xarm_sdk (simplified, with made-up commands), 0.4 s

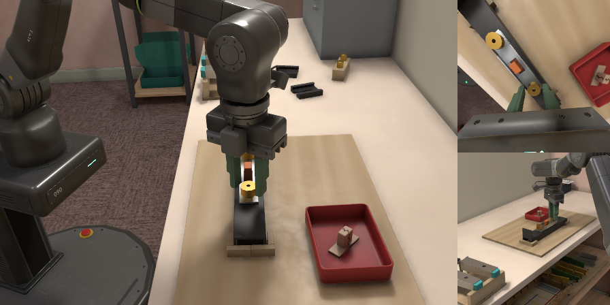R 686 -149 74, 0 1 -100, 98 -18 0, 35. Camera 889 -666 482, -35 77 -53, 92 38 -6
arm.set_servo_cartesian([685.6, -149.0, 73.5, -179.7, -0.3, 79.4])
arm.set_gripper_position(271)

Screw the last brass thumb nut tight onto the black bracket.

arm.set_servo_cartesian([685.4, -149.5, 73.1, -179.8, -0.1, 128.0])
